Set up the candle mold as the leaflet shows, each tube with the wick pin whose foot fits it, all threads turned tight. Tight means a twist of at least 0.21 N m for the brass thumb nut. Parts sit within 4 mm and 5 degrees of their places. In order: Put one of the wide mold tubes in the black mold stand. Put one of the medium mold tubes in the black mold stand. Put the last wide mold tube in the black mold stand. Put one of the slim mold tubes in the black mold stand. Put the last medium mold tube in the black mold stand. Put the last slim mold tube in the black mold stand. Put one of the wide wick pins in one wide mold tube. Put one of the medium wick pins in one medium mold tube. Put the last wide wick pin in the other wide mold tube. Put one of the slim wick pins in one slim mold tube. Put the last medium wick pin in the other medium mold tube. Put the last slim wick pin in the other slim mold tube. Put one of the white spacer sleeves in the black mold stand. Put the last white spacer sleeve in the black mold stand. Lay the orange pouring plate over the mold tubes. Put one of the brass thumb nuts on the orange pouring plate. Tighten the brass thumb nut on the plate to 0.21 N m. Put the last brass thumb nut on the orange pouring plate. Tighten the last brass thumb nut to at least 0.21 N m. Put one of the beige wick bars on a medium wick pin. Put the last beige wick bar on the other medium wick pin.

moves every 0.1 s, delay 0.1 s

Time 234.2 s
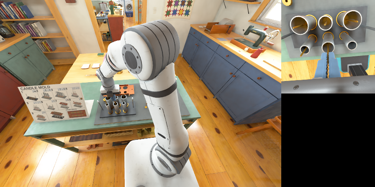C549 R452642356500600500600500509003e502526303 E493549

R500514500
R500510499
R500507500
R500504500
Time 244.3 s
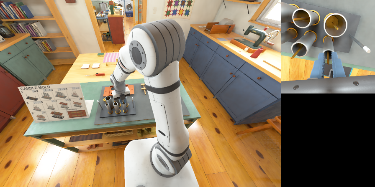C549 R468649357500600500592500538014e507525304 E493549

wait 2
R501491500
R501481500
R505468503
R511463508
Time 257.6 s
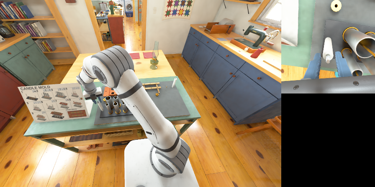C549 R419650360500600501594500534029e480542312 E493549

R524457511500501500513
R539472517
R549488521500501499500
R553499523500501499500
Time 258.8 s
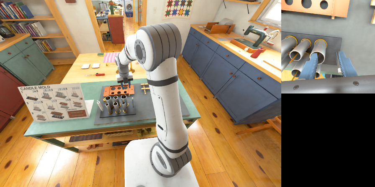C549 R475637384499600500596500529042e510529314 E493549

R554502523500501499500
R553503523501501499500
R553503523501502499500
R553503524
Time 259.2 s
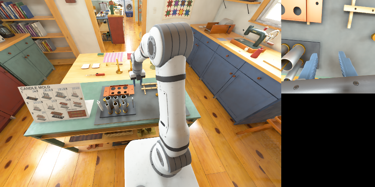C549 R500638395499600500596500527042e520529319 E493549

R553503524500502499500
R553503524
R553503523500502500500
R553503523
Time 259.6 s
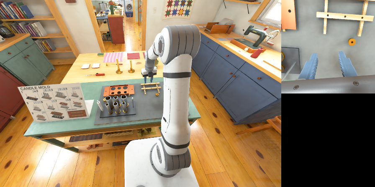C549 R519639404500600500597500525042e526532324 E493549

R553502523
R553503523500501499500
R554503523500502499500
R554503523
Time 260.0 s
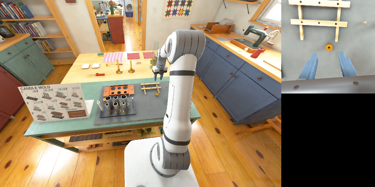C549 R544641414499600500597501523042e538538333 E493549

R553503523501502500500
R552503523
R553503523500502499500
R553503523
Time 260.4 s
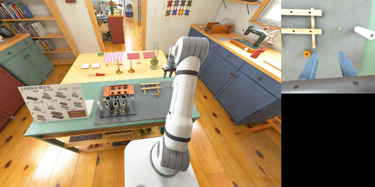C549 R563642423499600500598501521042e545544339 E493549

R552504523500502499500
R545512520
R535520515
R520523509
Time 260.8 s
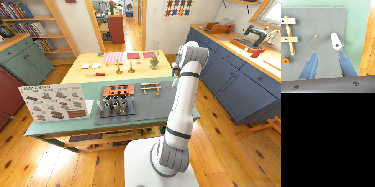C549 R584645431500600500598500519042e556555347 E493549

R509518504
R502510501
R500503500
hold
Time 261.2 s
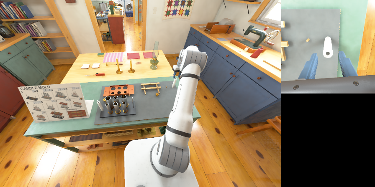C549 R587652433500600500598500519042e559561350 E493549

R499500499
hold
R500501500
R500509500
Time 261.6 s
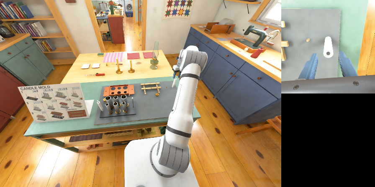C549 R587652433500600500598500519042e559561350 E493549

R499517500
R499522500
R500520500
R500516500
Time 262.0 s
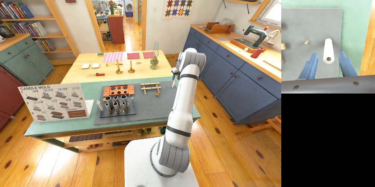C549 R587659433500600500598500519042e559563352 E493549

R500511499
hold
R500501500
hold
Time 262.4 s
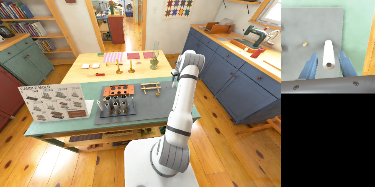C549 R587663433500600500598500519042e560565353 E493549

R500500500500500500469
hold
hold
hold
hold
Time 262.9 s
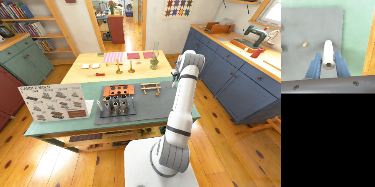C549 R587663433500600500598500519022e560565353 E493549

hold
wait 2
R500491499
R499480499
R495467497500501500500
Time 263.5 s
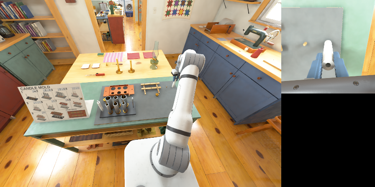C549 R587661433500600500598500519021e560565352 E493549

R490460493
R481458487500501500500
R471461481500501501500
R462470476500502501500
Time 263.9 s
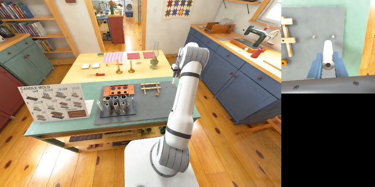C549 R581645429500600500598500517021e556556347 E493549

R457478473500502500500
R456485470499502500500
R455487470499502500500
R455488470499502501500
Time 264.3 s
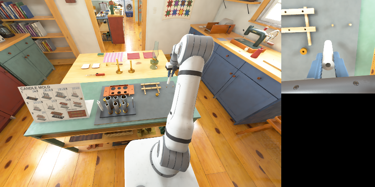C549 R564636418500600500599500515021e547541336 E493549

R454487471500502501500
R454487471500503500500
R455487471
R455488470499502500500
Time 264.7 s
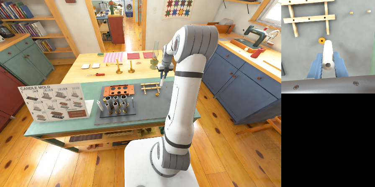C549 R545631406501600501599499511021e538532324 E493549

R455488470499502501500
R454488470500502501500
R454487471500502501500
R454487471500502501500
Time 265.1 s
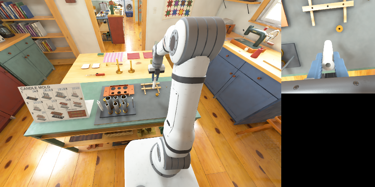C549 R523626392500600501600500508021e530524310 E493549

R455487471499503500500
R455488471
R454488471500502501500
R454488471500502501500
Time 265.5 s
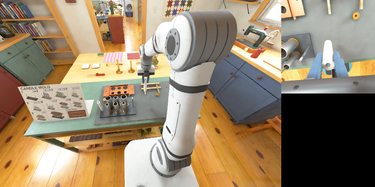C549 R505621380500600501600500504021e525521299 E493549

R455487471500502501500
R459489473499502500500
R465493477499502500500
R476501485
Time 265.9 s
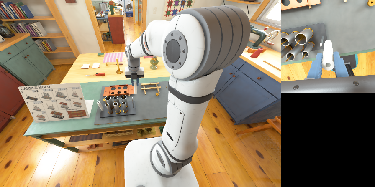C549 R489617370501600500600499502021e523519293 E493549

R487508492500501501500
R495508498
R499503500
hold
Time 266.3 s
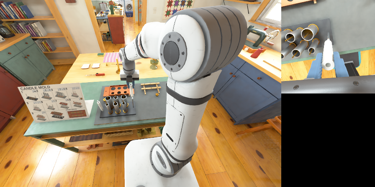C549 R484619367500600500600500500021e522519292 E493549

hold
R501508500
R501516500
R501518500
R500514500
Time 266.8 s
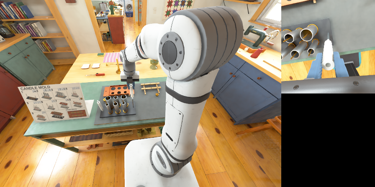C549 R484623367500600500600500500021e521520294 E493549

R500514500
R500515500
R500516500
R500515500
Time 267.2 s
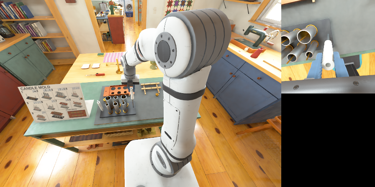C549 R484629367500600500600500500021e520521297 E493549

R500510500
R500504500
hold
hold
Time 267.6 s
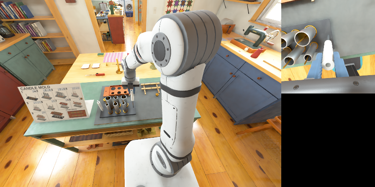C549 R484633367500600500600500500021e519521299 E493549

R500508500
R500518500
R500525500
R500527500
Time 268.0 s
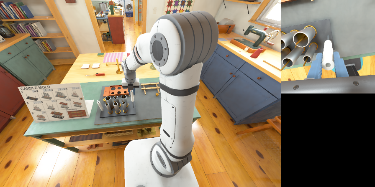C549 R484636367500600500600500500021e518522301 E493549

R500528499
R500528500
R500528500
R500527500
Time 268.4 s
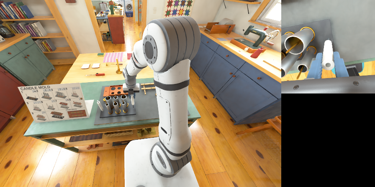C549 R484648367500600500600500500021e514525307 E493549

R500522500
R500517500
R500512500
R500509500
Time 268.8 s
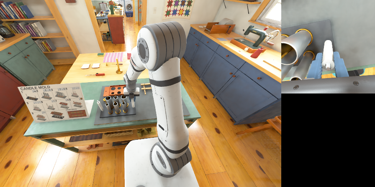C549 R484658367500600500600500500021e511528313 E493549

hold
R500501499
hold
hold
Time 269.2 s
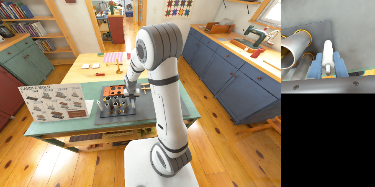C549 R484660367500600501600500500021e510529314 E493549

R500501500500500500510
R500501500500500500508
hold
hold
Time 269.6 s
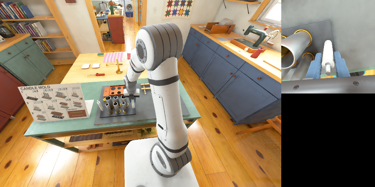C549 R484660367500600501600500500029e510529314 E493549

hold
hold
R500491500
R500480500
R500466500
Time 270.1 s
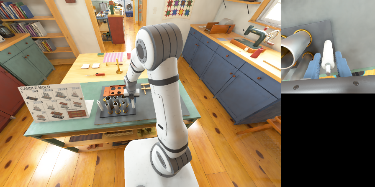C549 R484658367500600501600500500029e512528312 E493549

R500457501500499500500
R495452507499493500500
R488455515499485500540
R478475528500473500540
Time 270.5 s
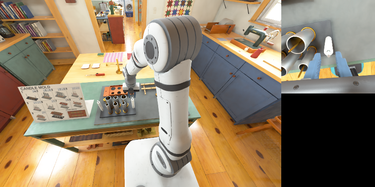C549 R483640369500600500600500507029e516523304 E493549

R470497538500464500540
R467515542500461499540
R468523541500461499539
R469525539500461500500
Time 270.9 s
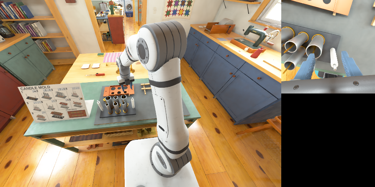C549 R473638382500600500588500548058e510529313 E493549

R469526539500462501500
R469526540500462501500
R469526540501462500500
R469526540501461500500
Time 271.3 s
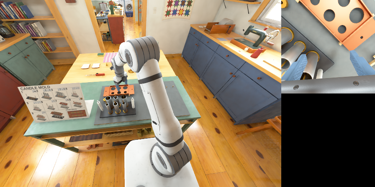C549 R459650401500600499544501590088e497546333 E493549

R469528538501463501500
R475532531501470501500
R482534522501478500500
R490528512501488500500
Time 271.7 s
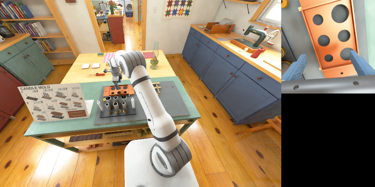C549 R448662415500600499497501600088e489563344 E493549

R496521505
R500510501501499501500
R501504500
R500500500500500500500
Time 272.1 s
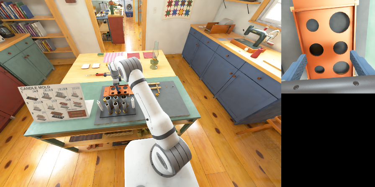C549 R446669417500600500490500599088e488567346 E493549

hold
hold
R500508500
R501516500
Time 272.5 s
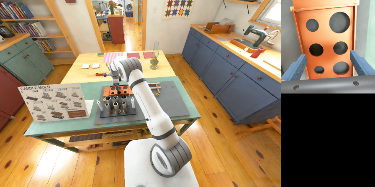C549 R446669417500600500490500599088e488567346 E493549

R501520500
R501517500
R500513499
R500510500500500500515
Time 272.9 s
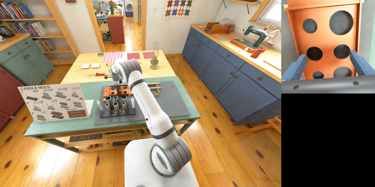C549 R446676417500600500490500599088e487571348 E493549

hold
hold
hold
hold
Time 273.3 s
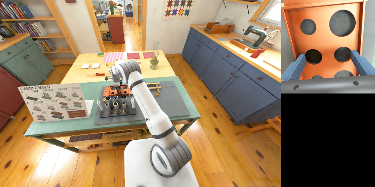C549 R446679417500600500490500599097e486572348 E493549

hold
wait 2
R500491500500500500510
R500481499
R500467499
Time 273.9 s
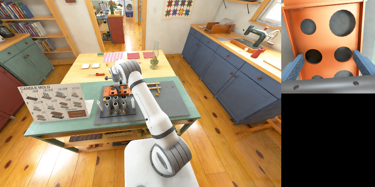C549 R446676417500600500490501599101e487571347 E493549

R500457496
R501450492
R501448486
R502449478
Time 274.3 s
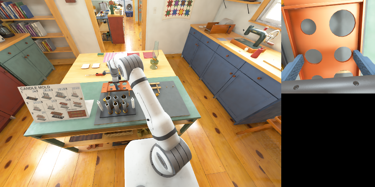C549 R446660415500600500490500599102e489563343 E493549

R503453470
R504459463
R505465458
R505471454
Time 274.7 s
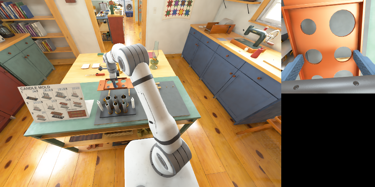C549 R448641400500600500490500599102e494544329 E493549

R505476451
R505480448500501500500
R506483448
R506488448
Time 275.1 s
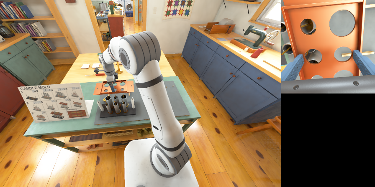C549 R450633379500600501491499600102e500531313 E493549

R505495450
R504511464
R502525481
R501528494
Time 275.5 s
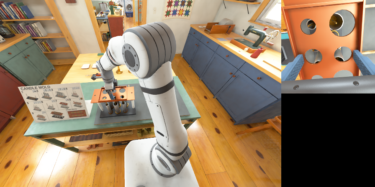C549 R451637364500600501491499600102e502527305 E493549

R500520499
R501508499
hold
R500498500
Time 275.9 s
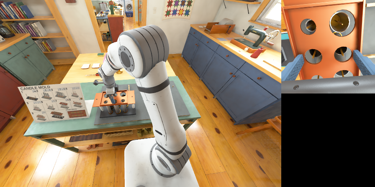C549 R452643363500600500491500600102e501529307 E493549

hold
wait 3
R500502500
R501506500500499500500
R501508500
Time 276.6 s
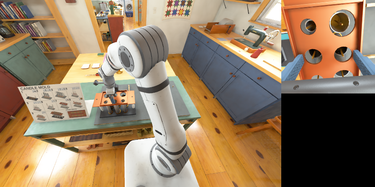C549 R451644364500600500491500600102e501529307 E493549

R501507500
R500506499
R500506499
R500506499
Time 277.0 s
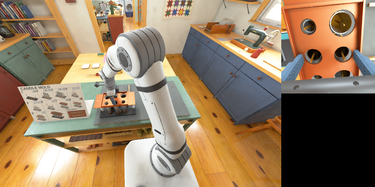C549 R452647364500600500490500599102e499530309 E493549

R500505500
R500505500
R500505500
hold
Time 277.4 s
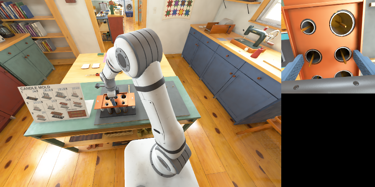C549 R451651364500600500490500599101e498531310 E493549

hold
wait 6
R501500500500500500490
hold
hold
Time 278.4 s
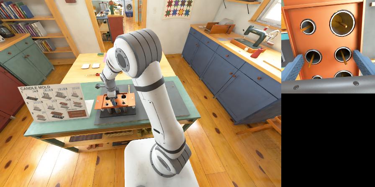C549 R452651364500600500490500599093e498531311 E493549

R500500499500500500497
hold
R500499500
hold
